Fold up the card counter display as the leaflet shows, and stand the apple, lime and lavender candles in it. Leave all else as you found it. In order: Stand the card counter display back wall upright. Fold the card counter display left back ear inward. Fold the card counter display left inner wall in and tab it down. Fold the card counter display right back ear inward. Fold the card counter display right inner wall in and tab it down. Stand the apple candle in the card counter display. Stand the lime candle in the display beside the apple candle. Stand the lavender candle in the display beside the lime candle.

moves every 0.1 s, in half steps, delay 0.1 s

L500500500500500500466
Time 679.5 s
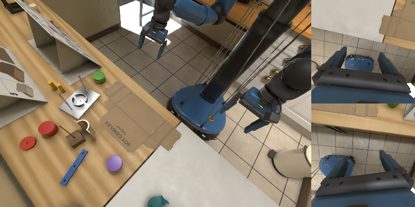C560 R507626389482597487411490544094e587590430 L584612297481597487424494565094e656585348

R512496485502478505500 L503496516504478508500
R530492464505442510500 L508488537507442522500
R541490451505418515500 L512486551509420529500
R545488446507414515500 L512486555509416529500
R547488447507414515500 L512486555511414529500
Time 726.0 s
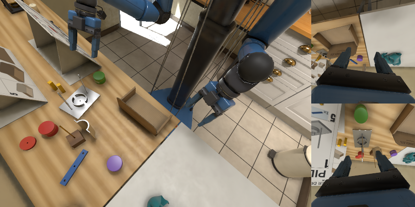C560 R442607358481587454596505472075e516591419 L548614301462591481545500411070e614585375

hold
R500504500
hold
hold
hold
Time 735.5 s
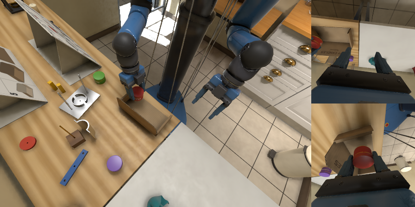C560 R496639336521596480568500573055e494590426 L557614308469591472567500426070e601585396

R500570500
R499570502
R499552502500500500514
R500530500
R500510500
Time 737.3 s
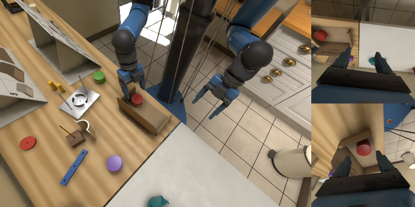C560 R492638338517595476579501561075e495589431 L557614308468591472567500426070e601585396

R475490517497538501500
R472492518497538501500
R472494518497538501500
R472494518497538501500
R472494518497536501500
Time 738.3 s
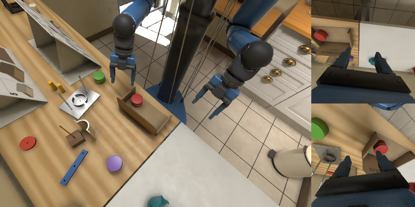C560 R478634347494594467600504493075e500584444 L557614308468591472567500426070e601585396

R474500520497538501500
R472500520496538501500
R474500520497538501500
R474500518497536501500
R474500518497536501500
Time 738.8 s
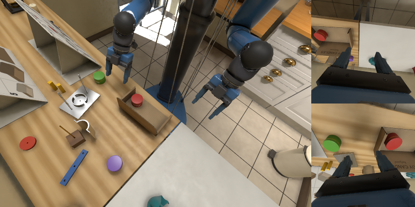C560 R470634353481593469590504457075e502582448 L557614308468591472567500426070e601585396

R474502518497538501500
R475502521497538501500
R473504522497538501500
R473504522497538501500
R473504522497538501500
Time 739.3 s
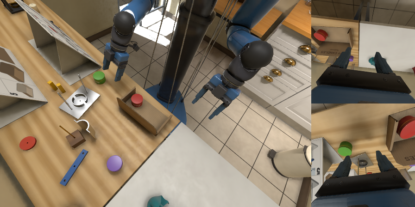C560 R463635358470592475569503428075e504582450 L557614308469591472567500426070e601585396

R473506522497536501500
R475508523497538501500
R475506523499538502500
R475506521497538501500
R478506520497536501500
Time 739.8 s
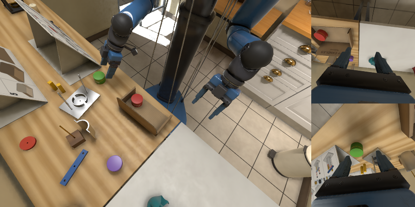C560 R456637364462591485539501408075e506582448 L557614308468591472567500426070e601585396

R484504515499524502500
R491502507499512502500
R497500503500506500500
hold
hold
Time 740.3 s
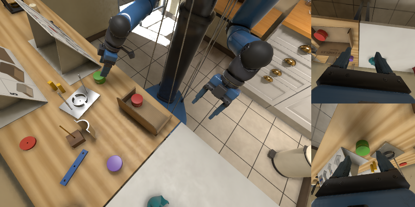C560 R452638368459591492520500402075e507583446 L557614308469591472567500426070e601585396

R500500500
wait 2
R480534497499500502500
R462568495
R464570494
R472554494
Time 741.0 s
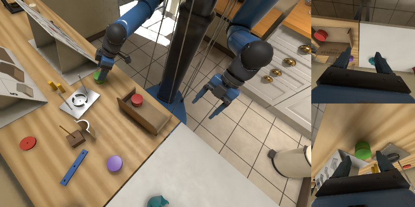C560 R447647367458591492520500402075e509584443 L557614308468591472567500426070e601585396

R482540498
R490526499
R496512501
hold
hold
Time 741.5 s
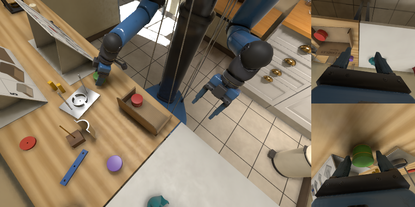C560 R443655366458591492520500402075e509586438 L557614308469591472567500426070e601585396

R500500500500500500460
R500500500500500500460
R500498500500500500460
hold
R500500500500500500460
R500500500500500500490
R500494500500500500490
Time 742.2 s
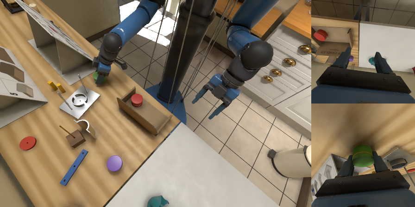C560 R443655366458591492520500402055e509585438 L557614308469591472567500426070e601585396

R503456499500500500490
R506420494500498500500
R517432487500486500500
R526460480500472500500
R532476475500466500500
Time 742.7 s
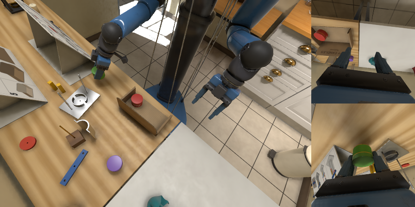C560 R445643365459591490524500403055e509585440 L557614308469591472567500426070e601585396

R537484473500464500500
R540486472500464500500
R540484472498464499500
R542486472498464499500
R542488471500464500500
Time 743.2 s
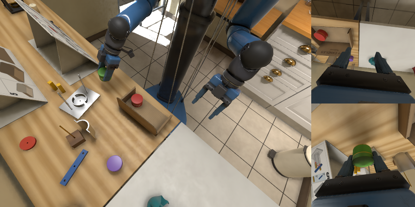C560 R455638358464590476555500416055e506583446 L557614308469591472567500426070e601585396

R542490471500464500500
R542492472501464498500
R539494474501466498500
R539496474500466500500
R541496474498464499500
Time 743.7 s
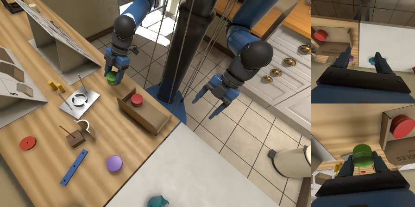C560 R467635350475591466580500440055e501583447 L557614308469591472567500426070e601585396

R542498472498464499500
R542498472500464500500
R541500474500464500500
R541500474501464498500
R541500474501464498500
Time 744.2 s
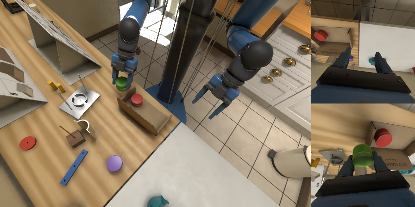C560 R478635343487590459595500470055e497584446 L557614308469591472567500426070e601585396

R540500476500464500500
R540502476500464500500
R543502475500466500500
R545502474498466499500
R545504474500464500500
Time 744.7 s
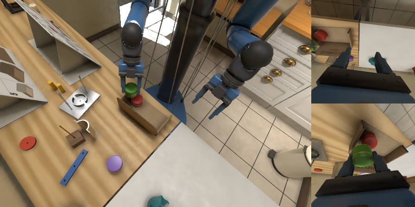C560 R490636336502591458600500504055e494586440 L557614308469591472567500426070e601585396

R544506473501464498500
R543506475501464498500
R542506477500464500500
R542506477500464500500
R540506478500466500500
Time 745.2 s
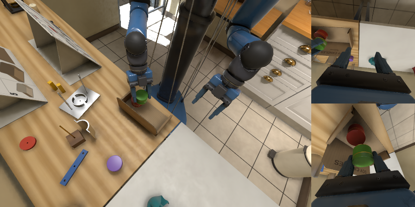C560 R502638328516591461593500538055e492589431 L557614308469591472567500426070e601585396

R529504485500476500500
R515502493500488500500
R507500498
R503498499498498499500
hold
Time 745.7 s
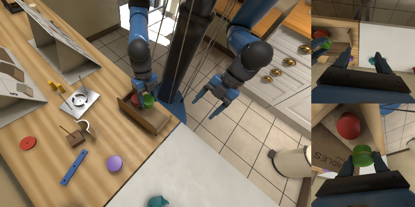C560 R509639325523591465584500554055e491590425 L557614308469591472567500426070e601585396

hold
hold
R500536500
R500570500
R499570502
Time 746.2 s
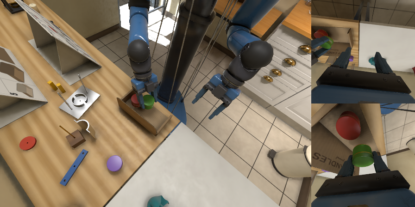C560 R509642325523590464584500555055e491590426 L557614308468591472567500426070e601585396

R499552502500500500514
R500530500
R500512500
hold
hold
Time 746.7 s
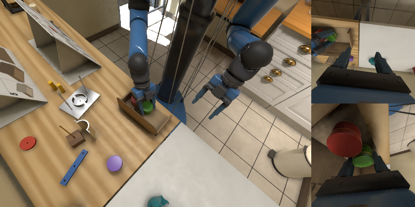C560 R509654325524590464584500555060e491590425 L557614308469591472567500426070e601585396

hold
hold
hold
R500456500 L459508477500506500505
R497412503500502500500 L421518455500510500500
R481404512500510500500 L405520445500512500500
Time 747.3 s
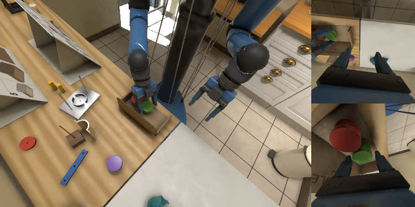C560 R509648325523590464584500555069e491590425 L551615304468590472565500424070e601586392

R463414525502522501500 L404516442500514500500
R449428541503530499500 L403510444500514500500
R439440552501534498500 L404506447500514500500
R432458559500536500500 L404502447499514502500
R426478563500536500500 L405504445499514502500
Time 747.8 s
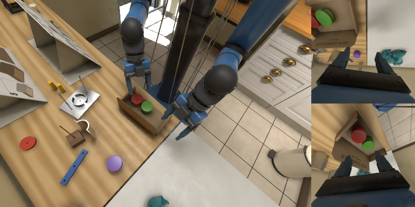C560 R496627335515590460594499533069e493588435 L525619289465591477555500416075e591591366

R421494565500536500500 L407514445500514500500
R421506565499536502500 L409524446500514500500
R421516565499536502500 L413538447499512502500
R426520563502534501500 L416550451499512502500
R454514541502522501500 L421558455500514500500
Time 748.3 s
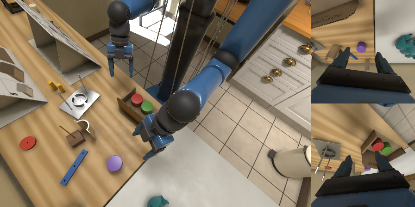C560 R475628352501590457600499500069e510581448 L499626274462591482544500410075e574589346

R484506515 L430560458500514500500
R497502503 L451544470
L474522484499504502500
L489508494
L497502497
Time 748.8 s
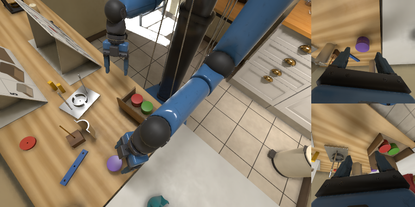C560 R471629356498591458600499494069e516580448 L485638266461591485536500407075e563583335

hold
hold
hold
hold
hold
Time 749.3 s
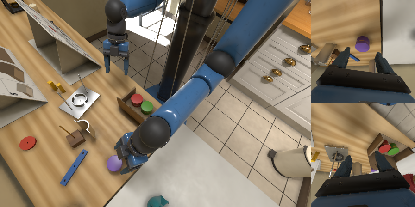C560 R471629356498591458600500494069e516580448 L485638266460591485536500407075e562582334

L486534497
L470566494
L467568492
L473554492498500499500
L481538493
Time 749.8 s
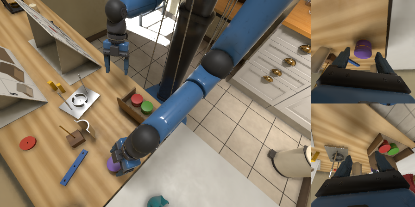C560 R472629356498591458600500494069e516580448 L480650265461591485536500407075e557579330

L489526496
L496512499500500500500
L500502500
hold
L500498500500500500460
